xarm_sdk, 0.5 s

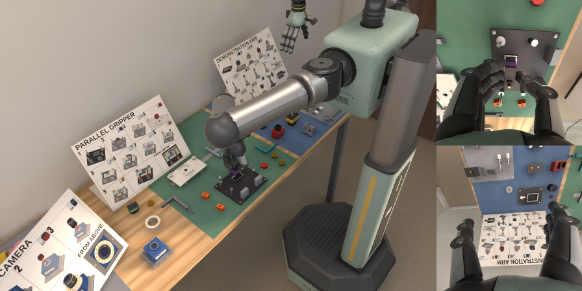R 446 -187 343, 0 0 -100, 0 100 0, 126, tips 0 -75 145, 23 74 147, 0 74 147, -23 74 147. L 327 368 73, -1 0 -100, -100 2 1, 16, tips 0 19 144, 23 -14 146, 0 -15 147, -23 -15 147. Base. Camera -382 1071 1098, 56 -49 -67, -72 -69 -9
right.set_servo_cartesian([446.4, -187.1, 343.1, -179.9, -0.1, 180.0])
right.set_gripper_position(850)
right.move_thumb(0.0, -75.3, 145.1)
right.move_index(23.0, 73.6, 146.7)
right.move_middle(0.0, 73.6, 146.7)
right.move_ring(-23.0, 73.6, 146.7)
left.set_servo_cartesian([327.1, 368.5, 73.2, 179.3, 0.2, -91.4])
left.set_gripper_position(109)
left.move_thumb(0.0, 18.6, 144.5)
left.move_index(23.0, -14.4, 146.4)
left.move_middle(0.0, -15.3, 146.7)
left.move_ring(-23.0, -14.6, 146.6)
base.move(0.0, 0.0, 0.0)

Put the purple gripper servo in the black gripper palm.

right.set_servo_cartesian([446.6, -187.4, 342.9, -180.0, -0.1, 180.0])
left.set_servo_cartesian([324.2, 368.7, 73.2, 179.3, 0.0, -89.6])
left.set_gripper_position(4)
left.move_thumb(0.0, 13.3, 142.6)
left.move_index(23.0, -11.5, 145.4)
left.move_middle(0.0, -10.2, 144.7)
left.move_ring(-23.0, -11.4, 145.6)
